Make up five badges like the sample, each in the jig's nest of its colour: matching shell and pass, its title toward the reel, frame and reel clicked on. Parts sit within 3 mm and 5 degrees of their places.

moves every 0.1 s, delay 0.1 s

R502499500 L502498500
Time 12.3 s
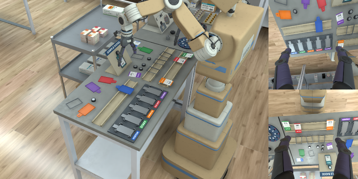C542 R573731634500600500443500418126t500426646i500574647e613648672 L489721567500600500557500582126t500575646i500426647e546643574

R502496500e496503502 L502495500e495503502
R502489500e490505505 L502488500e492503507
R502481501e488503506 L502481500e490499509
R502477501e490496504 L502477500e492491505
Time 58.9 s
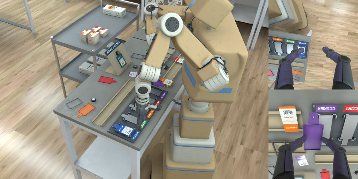C542 R532783593500600500454500411040t500472646i500529647e527690640 L508744467500600500471500404053t500535646i500465647e535633496

R500499495500466500500
R500499495500467500500
R501499495500466500500
R501498495500466500500
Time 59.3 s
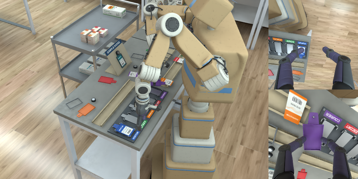C542 R531784591500600500506500400040t500472646i500529647e526688637 L508744467500600500471500404053t500535646i500465647e535633496

R500498496500466500500
R500499496500467500500
R501500495499467500500e498494494
R501500495499467500500e498494494
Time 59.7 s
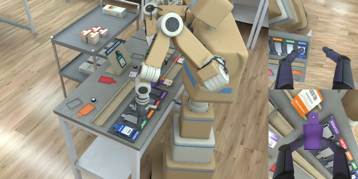C542 R531783590500600500547500412040t500472646i500529647e525687635 L508744467500600500471500404053t500535646i500465647e535633496

R500499496500467500500
R500499496500467501500
R500500496500466501500
R501500496500466500500
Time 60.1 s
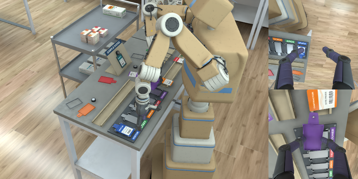C542 R531784588500600500582500443040t500472646i500529647e524685632 L508744467500600500471500404053t500535646i500465647e535633496

R501500496500466500500
R500501496500466500500
R500502496500467500500
R500501496499467500500
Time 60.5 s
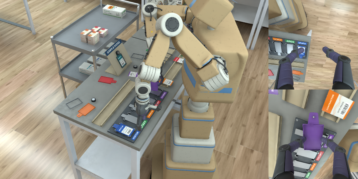C542 R530785586500600500599500489040t500472646i500529647e524685630 L508744467500600500471500404053t500535646i500465647e535633496

R501501496499466500500e499496494
R501501497500466500500e498494493
R500502497500467501500
R500502497500466500500
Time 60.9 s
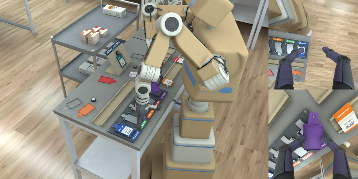C542 R530786584501600499591500542040t500472646i500529647e523684626 L508745467500600500471500404053t500535646i500465647e535633496

R501502497500467500500
R501504498499469500500
R501506498499473500500
R501506499500479500500
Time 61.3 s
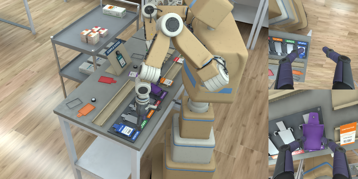C542 R530788583501600499563500578040t500472646i500529647e523684624 L508744467500600500471500404053t500535646i500465647e535633496

R501505499500486500500
hold
hold
R501499500500500501500
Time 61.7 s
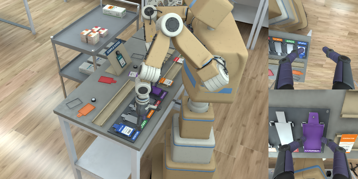C542 R530790583501600500549500587040t500472646i500529647e522685623 L508744467500600500471500404053t500535646i500465647e535633496

hold
hold
R501498501
hold
hold
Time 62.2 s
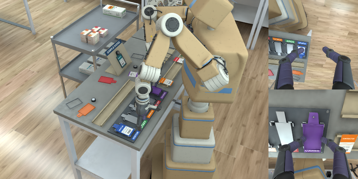C542 R530790583501600500549500587040t500472646i500529647e522685623 L508744467500600500471500404053t500535646i500465647e535633496

hold
hold
hold
hold
hold
R502499501
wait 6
R501503499500499499500
R501506499500498499500
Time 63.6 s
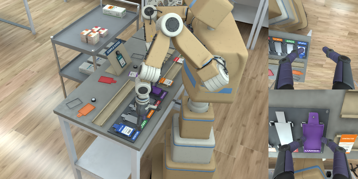C542 R530790583501600500549500587040t500472646i500529647e523685624 L508744467500600500471500404053t500535646i500465647e535633496

R501504499
hold
R501499500
hold
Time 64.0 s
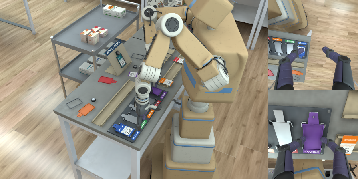C542 R530792583502600500547500588040t500472646i500529647e523686623 L508744467500600500471500404053t500535646i500465647e535633496

Ri500477493
R501499500t500510497i500483495
R501500500t500500499i500496499
Rt500493500i500505500
R501499500t500492500i500507500
R501497500
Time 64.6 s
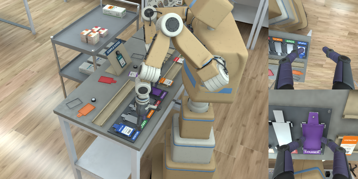C542 R530792583502600500547500588045t500468645i500530646e523686623 L508744467500600500471500404053t500535646i500465647e535633496

R501494500
R501490500t500500501
R501486500e499486499
R501485501e499485500
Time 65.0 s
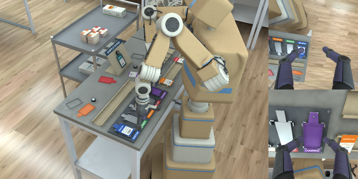C542 R530789582501600499547500588055t500464646i500535646e522685623 L508744467500600500471500404053t500535646i500465647e535633496

R502487501e500490501
R501491500
hold
hold
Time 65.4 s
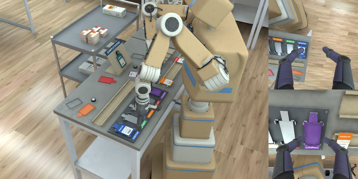C542 R530785583502600500547500588054t500464646i500535646e522680623 L508744467500600500471500404053t500535646i500465647e535633496

hold
R496497509500499501500t500502499i500497500
R490496519500497501500t500508499i500490499
R481495533500495500500t500503500i500497500e508500536
R475495543500494500500t500509499i500489498
